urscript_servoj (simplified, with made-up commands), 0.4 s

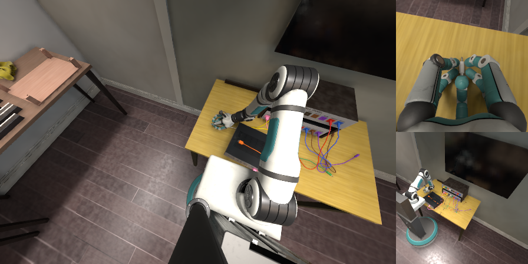R joints -11 57 108 75 48 -16, 475 265 784, -15 70 -70, 69 -43 -58, 23, tips 0 -22 146, 22 -7 147, 9 13 146, 12 -17 93, -15 -5 146. Torso joints 714. Base. Camera -1 211 1637, 39 16 -91, 37 -93 0
servoj([-0.1907, 0.9946, 1.8844, 1.3076, 0.8400, -0.2778])
rq_move(218)
set_thumb([0.000, -0.022, 0.146])
set_index([0.022, -0.007, 0.147])
set_middle([0.009, 0.013, 0.146])
set_ring([0.012, -0.017, 0.093])
set_little([-0.015, -0.005, 0.146])
set_torso([0.714])
set_base([0.000, 0.000, 0.0000])

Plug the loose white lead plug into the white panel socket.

servoj([-0.1916, 1.0239, 1.8683, 1.3213, 0.8362, -0.2962])
rq_move(217)
set_index([0.021, -0.007, 0.146])
set_ring([0.012, -0.017, 0.094])
set_little([-0.015, -0.005, 0.147])
set_base([0.000, 0.000, 0.0001])
